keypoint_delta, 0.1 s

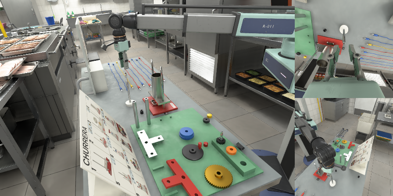R -156 316 951, 0 100 0, -56 0 83, 29. Base. Camera 568, -5 49 87, 100 9 0

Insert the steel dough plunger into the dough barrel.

R500504500500500500500500500 B500500500
